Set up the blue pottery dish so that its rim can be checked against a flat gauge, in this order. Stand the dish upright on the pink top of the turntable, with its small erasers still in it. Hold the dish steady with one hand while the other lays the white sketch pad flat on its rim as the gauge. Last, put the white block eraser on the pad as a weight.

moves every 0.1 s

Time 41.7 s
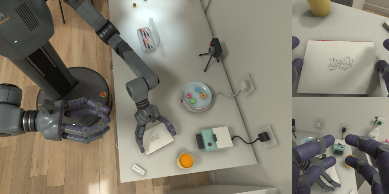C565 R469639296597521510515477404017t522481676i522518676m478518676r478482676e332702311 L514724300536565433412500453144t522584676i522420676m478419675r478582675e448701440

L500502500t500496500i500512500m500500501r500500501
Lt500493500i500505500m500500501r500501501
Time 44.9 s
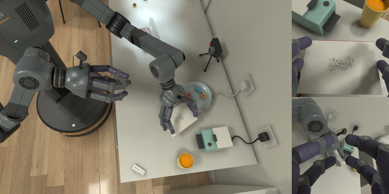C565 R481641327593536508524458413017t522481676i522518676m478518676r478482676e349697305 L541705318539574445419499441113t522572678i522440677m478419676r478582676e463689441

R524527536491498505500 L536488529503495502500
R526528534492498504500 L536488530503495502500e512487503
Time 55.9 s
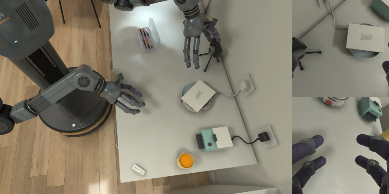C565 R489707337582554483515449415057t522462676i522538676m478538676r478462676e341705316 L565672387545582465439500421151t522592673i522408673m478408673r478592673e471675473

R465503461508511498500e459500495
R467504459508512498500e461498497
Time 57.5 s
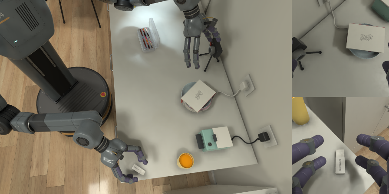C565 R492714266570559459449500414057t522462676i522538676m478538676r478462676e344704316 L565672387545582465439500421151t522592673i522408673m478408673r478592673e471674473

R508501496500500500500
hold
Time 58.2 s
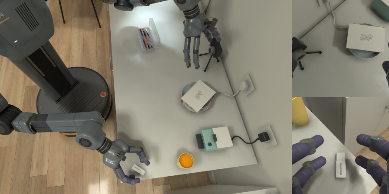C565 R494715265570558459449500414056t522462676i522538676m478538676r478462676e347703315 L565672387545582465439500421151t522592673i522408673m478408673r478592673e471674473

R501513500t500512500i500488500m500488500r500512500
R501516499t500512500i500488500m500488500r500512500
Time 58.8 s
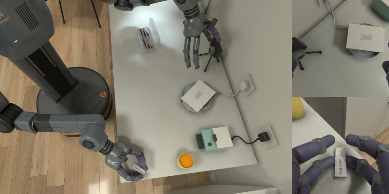C565 R495723265570558459449500414019t522481675i522519676m478519676r478480676e346704318 L565672387545582465439500421151t522592673i522408673m478408673r478592673e471674473

R500504500t500509497i500486495m500486495r500514495
R500502500t500513496i500482493m500481493r500519493
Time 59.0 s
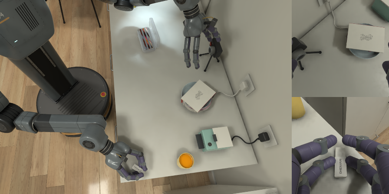C565 R495724265570558459449500414002t522488673i522509673m478518675r478482675e346705318 L565672387545582465439500421151t522592673i522408673m478408673r478592673e471674473

Ri500488495
hold
Rt500498501i500503501m500491497r500509497
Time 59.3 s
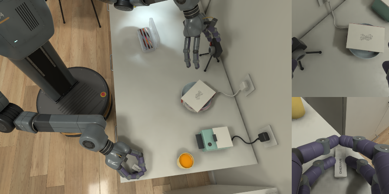C565 R495724265570558459449500414000t522491673i522506671m478518675r478482675e346705318 L565672387545582465439500421151t522592673i522408673m478408673r478592673e471674473

Rt500494502i500508503m500496499r500504499
Ri500508503
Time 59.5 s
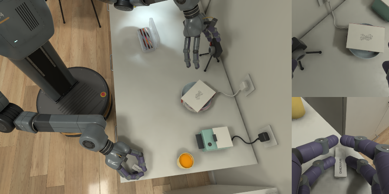C565 R495724265570558459449500414005t522487674i522511673m478518675r478481675e346705318 L565672387545582465439500421151t522592673i522408673m478408673r478592673e471674473

Rt500501500i500499500m500490497r500510497
Rt500508497i500490496m500483494r500517494
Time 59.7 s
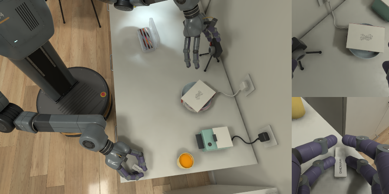C565 R495724265570558459449500414004t522488674i522511673m478518675r478481675e346705318 L565672387545582465439500421151t522592673i522408673m478408673r478592673e471674473

Rt500508497i500488495m500482493r500518493
R500501500
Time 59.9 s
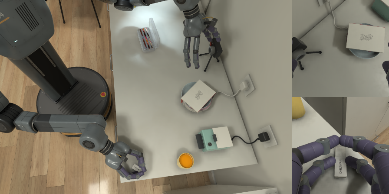C565 R495724265570558459449500414000t522491673i522506671m478518675r478482675e346705318 L565672387545582465439500421151t522592673i522408673m478408673r478592673e471674473

R500498500t500501499i500498499m500486495r500514495
R499494500t500495502i500507503m500495499r500505499e500498496
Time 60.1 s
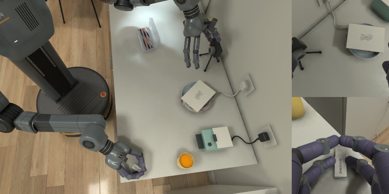C565 R495723265570559459449500414000t522490673i522507671m478518675r478482675e346705318 L565672387545582465439500421151t522592673i522408673m478408673r478592673e471674473

R499485500t500494502i500508503m500496499r500504499e500498495
R498481501t500497501i500504502m500493498r500507498e501498496
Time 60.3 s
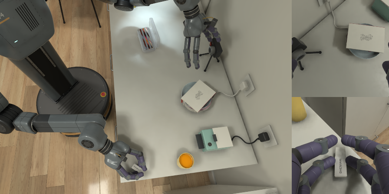C565 R494719265570558459449500414007t522486674i522512674m478518676r478481676e346704317 L565672386545582465439500421151t522592673i522408673m478408673r478592673e471675473

R498487501t500505498i500494497m500486494r500514495e501498497
Rt500509497i500488495m500481493r500519493e500499499
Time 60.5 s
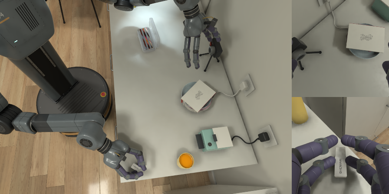C565 R494717266570559459449500414000t522489673i522508672m478518676r478482676e346704316 L565672387545582465439500421151t522592673i522408673m478408673r478592673e471674473

Rt500507497m500482493r500518493
R500500500m500482493
Rt500498501i500503501m500491497r500509497
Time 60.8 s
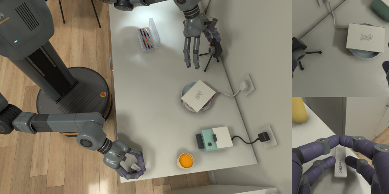C565 R494717265570559459449500414000t522491673i522506671m478518676r478482675e346704316 L565672387545582465439500421151t522592673i522408673m478408673r478592673e471674473

R501498501t500494502i500508503m500496499r500504499
R504492504500497500500
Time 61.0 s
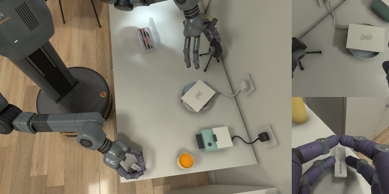C565 R494717266570559459449500414002t522488674i522509672m478518676r478481676e346704316 L565672387545582465439500421151t522592673i522408673m478408673r478592673e471674473

R509486508500494500500t500501500i500499500m500490496r500510496
R517483515500490500500t500508497i500489496m500483493r500517493
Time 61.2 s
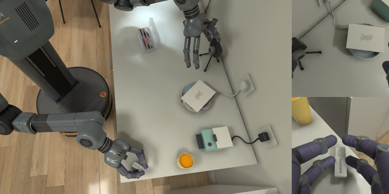C565 R496714267572558462453500412007t522486674i522512674m478518676r478481676e347703315 L565672387545582465439500421151t522592673i522408673m478408673r478592673e471674473

R525484523500487500500i500488495m500482493r500518493e514490488
R530485529500486500500m500482493r500518493
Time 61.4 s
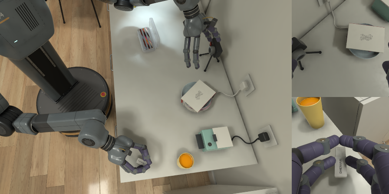C565 R502710273575558469462500408000t522491673i522506672m478518676r478482675e350701313 L565672387545582465439500421151t522592673i522408673m478408673r478592673e471674473

R532487532500486500500t500498501i500502501m500490497r500509497
R532489535500487500500t500494502i500508503m500496499r500503499
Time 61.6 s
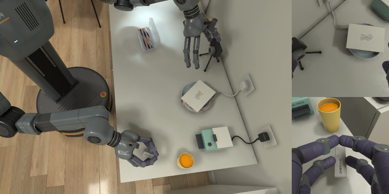C565 R509708280578559477472500404000t522490673i522507672m478518676r478482675e355699312 L565672386545582465439500421151t522592673i522408673m478408673r478592673e471674473

R532489535500488500500e524489497
R532491535500488500500t500501500i500499500m500489496r500510497
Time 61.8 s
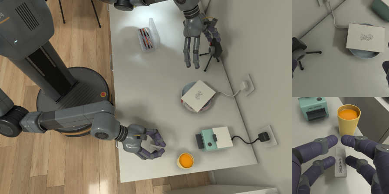C565 R516705289579559484481499402007t522486674i522512674m478518676r478481676e361696311 L565672387545582465439500421151t522592673i522408673m478408673r478592673e471674473

R531492535500488500500t500508497i500490495m500483493r500518493
R531493536501489500500i500488494m500482492r500519492
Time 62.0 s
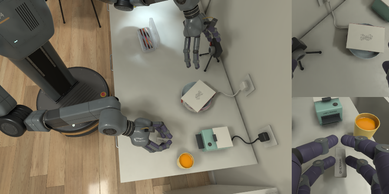C565 R523704297580559491490499401000t522489673i522508672m478518676r478482676e367694312 L565672386545582465439500421151t522592673i522408673m478408673r478592673e471674473

R531493537501490500500i500492497r500518493
R530494537500490500500t500501500i500498500m500486495r500514495e527486506
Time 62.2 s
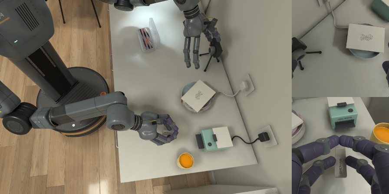C565 R531702305581559498497500400000t522491673i522506671m478517675r478482675e373691314 L565672387545582465439500421151t522592673i522408673m478408673r478592673e471674473

R530495537500490500500t500495502i500507503m500496499r500505499e526485506
R530495537500490500500t500494502i500508503r500504499e527485509
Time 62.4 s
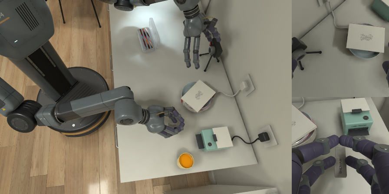C565 R537701314581559504505500400000t522489674i522508672m478518676r478481676e379688315 L565672387545582465439500421151t522592673i522408673m478408673r478592673e471674473

R530495537500491500500t500497501i500504501m500493498r500507498e528484512
R530496538500491499500t500505498i500494497m500486495r500514495e528482514
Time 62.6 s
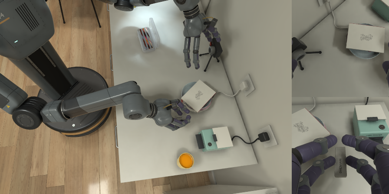C565 R544700323580559510512499401008t522486675i522512674m478518676r478481676e386684318 L565672386545582465439500421151t522592673i522408673m478408673r478592673e471675473

R530497538500491499500t500509496i500488494m500481492r500519492
R529498538500492500500i500490496
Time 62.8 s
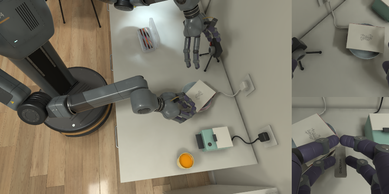C565 R551700332579559515520499402000t522491673i522507671m478518676r478482676e392680322 L565672387545582465439500421151t522592673i522408673m478408673r478592673e471674473

R529498537501492500500r500518493
R527499535501492500500t500498501i500503502m500491497r500509497
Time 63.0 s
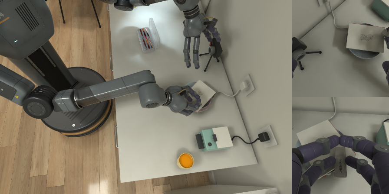C565 R558699340578559521526500403000t522491672i522506671m478518676r478482675e399675327 L565672387545582465439500421151t522592673i522408673m478408673r478592673e471674473

R524501532500493500500t500494502i500508503m500496499r500503499
R519504527r500504499
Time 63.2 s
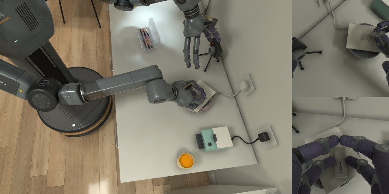C565 R563700348577559525531500405002t522488674i522509673m478518676r478481676e404669332 L565672387545582465439500421151t522592673i522408673m478408673r478592673e471674473

R514508521500498500500t500501500i500499499m500490496r500510496
R508510512t500507497i500490496m500483493r500518493e508489509
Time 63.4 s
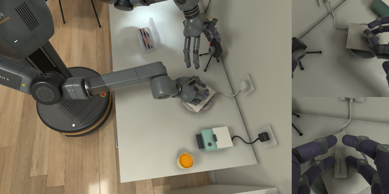C565 R566701352576559526532500405008t522486674i522513674m478518676r478481676e408665337 L565672387545582465439500421151t522592673i522408673m478408673r478592673e471674473

R504510504t500508496i500488495m500482492r500519492e503494502
R501506500t500505498i500492497r500518493e500498500
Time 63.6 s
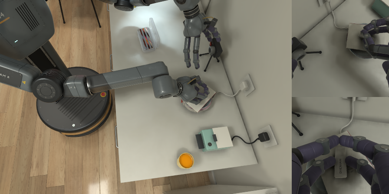C565 R568704354576559526533500406000t522491672i522506671m478517675r478482675e409663338 L565672387545582465439500421151t522592673i522408673m478408673r478592673e471675473

Rt500501500i500498499m500486495r500514495
R499500500t500495503i500507503m500496499r500505499
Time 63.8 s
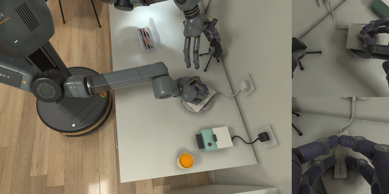C565 R568704354576559527533500406000t522491672i522506671m478517675r478482675e409663337 L565672386545582465439500421151t522592673i522408673m478408673r478592673e471674473

Rt500494502i500509503m500497499r500504499
Rt500497501i500504502m500493498r500507498
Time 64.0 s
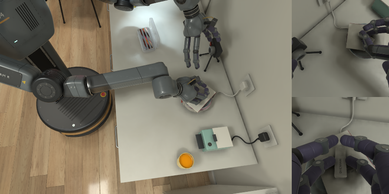C565 R568704354576559527533500406005t522487674i522511673m478518676r478481676e409663337 L565672387545582465439500421151t522592673i522408673m478408673r478592673e471674473

Rt500505498i500494498m500486495r500514495
Rt500509496i500488494m500481492r500519492
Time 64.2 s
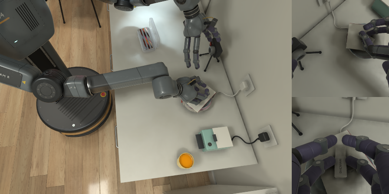C565 R568704354576559527533500406004t522487674i522511674m478518676r478481676e409663337 L565672387545582465439500421151t522592673i522408673m478408673r478592673e471675473

Ri500490495
Rt500503498i500494497m500483493r500517493
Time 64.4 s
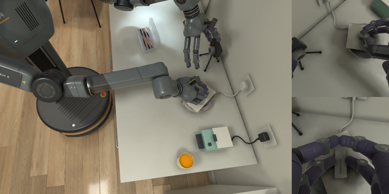C565 R568704354576559527533500406000t522491672i522506671m478518676r478482675e409663337 L565672387545582465439500421151t522592673i522408673m478408673r478592673e471675473

R500501500t500496501i500503501m500491496r500509496
Rt500485503i500517504m500505499r500495499
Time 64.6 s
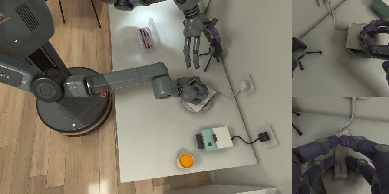C565 R568705354576559526533500406000t522488673i522508672m478518675r478481675e409663338 L565672387545582465439500421151t522592673i522408673m478408673r478592673e471675473

R500500500t500479503i500525504m500514500r500487500
Rt500483502i500521503m500515501r500486501
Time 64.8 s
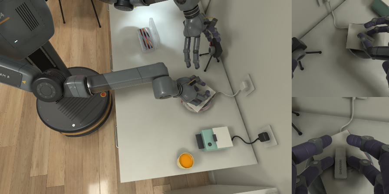C565 R568705354576559527533500406032t522473675i522525675m478526675r478474675e409663338 L565672387545582465439500421151t522592673i522408673m478408673r478592673e471675473

Rt500491501m500511501
R500498500m500504501r500496501
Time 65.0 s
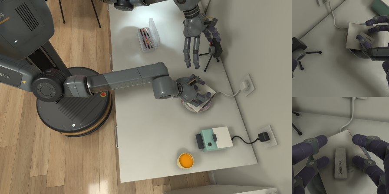C565 R568705354576559527533500406042t522469676i522530675m478532676r478469676e409663338 L565672387545582465439500421151t522592673i522408673m478408673r478592673e471675473

R499490500
R497480500
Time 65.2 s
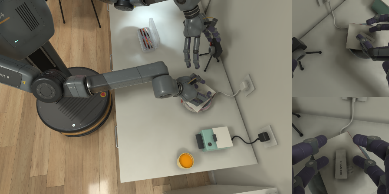C565 R567702354576559527533500406044t522468676i522531675m478533676r478467676e409663337 L565672387545582465439500421151t522592673i522408673m478408673r478592673e471675473

R490473496m500499500
R481469493
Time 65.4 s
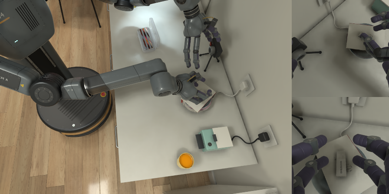C565 R565695353576559526533500406044t522468676i522532675m478532676r478467676e407665334 L565672387545582465439500421151t522592673i522408673m478408673r478592673e471675473

R474468490
R472469489
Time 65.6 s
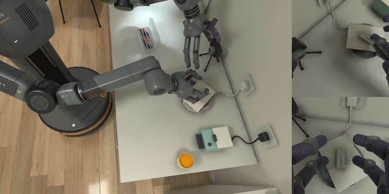C565 R558688351577559526533500405044t522468676i522532675m478532676r478467676e403669328 L565672387545582465439500421151t522592673i522408673m478408673r478592673e471675473

R475473491e484509477
R479477493
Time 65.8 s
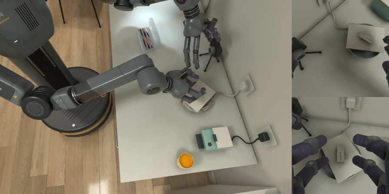C565 R553682349577559526533500405044t522468676i522532675m478532676r478467676e399672323 L565672387545582465439500421151t522592673i522408673m478408673r478592673e471674473

R483482494
R487487496
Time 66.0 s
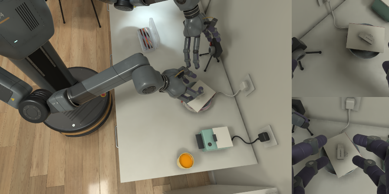C565 R550679348577559526533500405044t522468676i522532675m478532676r478467676e397673320 L565672387545582465439500421151t522592673i522408673m478408673r478592673e471674473

R493493498
hold
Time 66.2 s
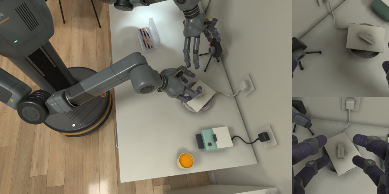C565 R549678348576559526533500406044t522468676i522532675m478532676r478467676e396673319 L565672387545582465439500421151t522592673i522408673m478408673r478592673e471674473

hold
hold
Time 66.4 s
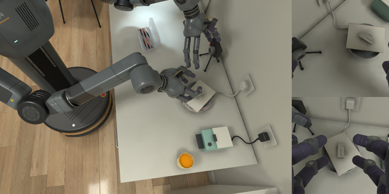C565 R549678348576559526533500406044t522468676i522532675m478532676r478467676e396673319 L565672387545582465439500421151t522592673i522408673m478408673r478592673e471674473

hold
hold
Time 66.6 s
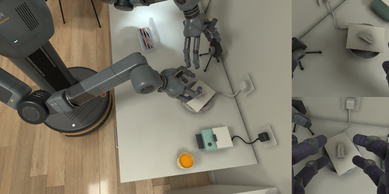C565 R549678348576559527533500406044t522468676i522532675m478532676r478467676e396673319 L565672387545582465439500421151t522592673i522408673m478408673r478592673e471674473

hold
hold
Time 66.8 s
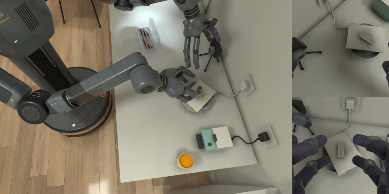C565 R549678348576559527533500406044t522468676i522532675m478532676r478467676e396673319 L565672387545582465439500421151t522592673i522408673m478408673r478592673e471674473

hold
hold
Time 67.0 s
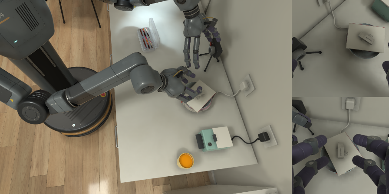C565 R549678348576559527533500406044t522468676i522532675m478532676r478467676e396673319 L565672387545582465439500421151t522592673i522408673m478408673r478592673e471674473

done
